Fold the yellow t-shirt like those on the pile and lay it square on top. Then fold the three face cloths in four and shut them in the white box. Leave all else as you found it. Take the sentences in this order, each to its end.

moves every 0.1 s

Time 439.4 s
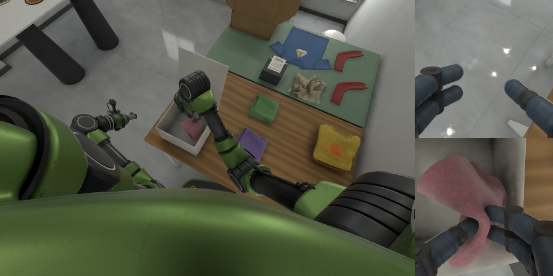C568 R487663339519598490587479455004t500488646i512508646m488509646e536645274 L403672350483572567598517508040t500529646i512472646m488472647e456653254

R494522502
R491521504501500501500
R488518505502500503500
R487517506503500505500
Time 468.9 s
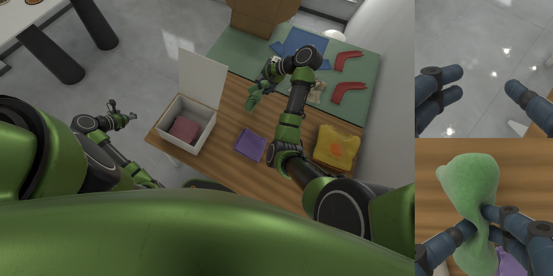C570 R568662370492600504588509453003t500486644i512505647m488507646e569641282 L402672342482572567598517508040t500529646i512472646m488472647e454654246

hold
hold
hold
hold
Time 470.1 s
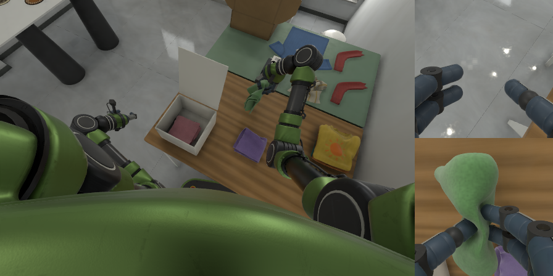C570 R568662370492600504588509453003t500486644i512505647m488507646e569641282 L402672342482572567598517508040t500529646i512472646m488472647e454654246

hold
hold
hold
R498498496
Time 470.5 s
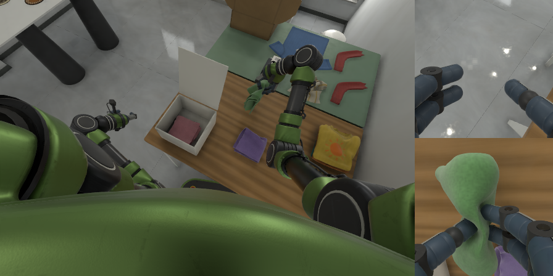C570 R568662370492600504588509453003t500486644i512505647m488507646e569641282 L402672342482572567598517508040t500529646i512472646m488472647e454654246

R496497493501500500500
R491496487
R486494481502500500500
R480491474502500499500
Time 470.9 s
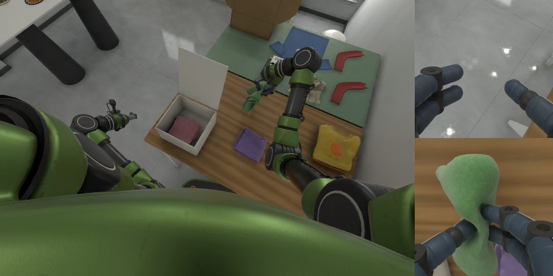C570 R565661366492600505588509454003t500486644i512505647m488507646e567643279 L402672342482572567598517508040t500529646i512472646m488472647e454654246

R475488469502500499500
R472487467502500500500
R471486466503500500500
R471485466503500500500
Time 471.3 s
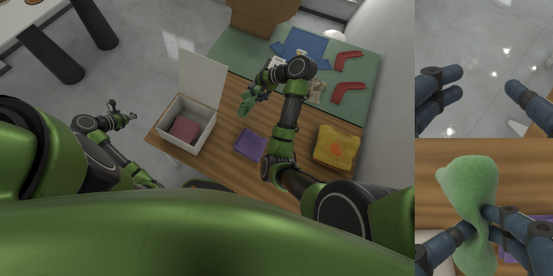C570 R556656355493599508588510454003t500486644i512505647m488507646e563648270 L402672342482572567598517508040t500529646i512472646m488472647e454654246

R472483466503500500500
R472482467503499501500
R472481468503499501500
R472480468503500501500
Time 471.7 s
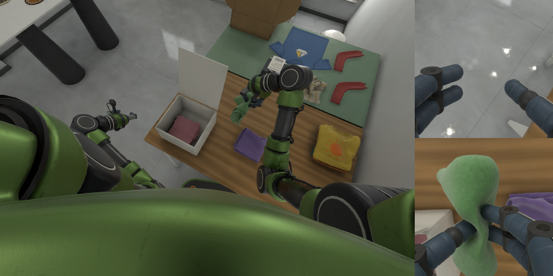C570 R546650344493599513588512455003t500486644i512505647m488507646e560651262 L402672342482572567598517508040t500529646i512472646m488472647e454654247

R471479469504500501500
R471479470504500501500
R470480472503499501500
R468480474
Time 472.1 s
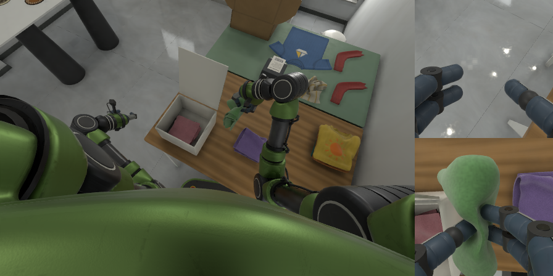C570 R535643334492598517588515455003t500486644i512505647m488507646e557652256 L402672342482572567598517508040t500529646i512472646m488472647e454654247

R465480477500500501500
R461481479499500502500
R459482482498500502500
R459486486
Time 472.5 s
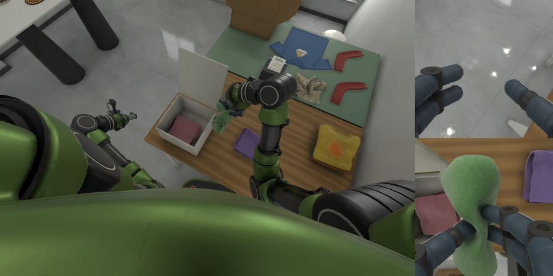C570 R522637327491598517588516455003t500486644i512505647m488507646e553652257 L402672343482572567598517508040t500529646i512472646m488472647e454654247

R459489490498500501500
R458493496497500501500
R456496500496500501500
R455497504496500500500
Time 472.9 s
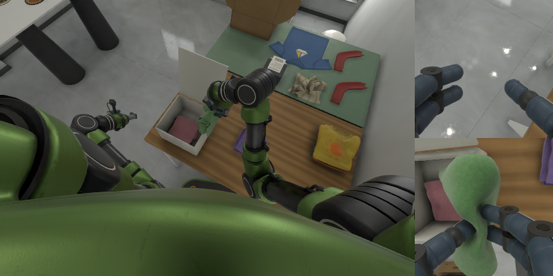C570 R507634325491599513588514455003t500486644i512505647m488507646e547650261 L402672343482572567598517508040t500529646i512472646m488472647e454654247

R454498507497500500500
R455499510497500500500
R456500512
R457504514498500501500
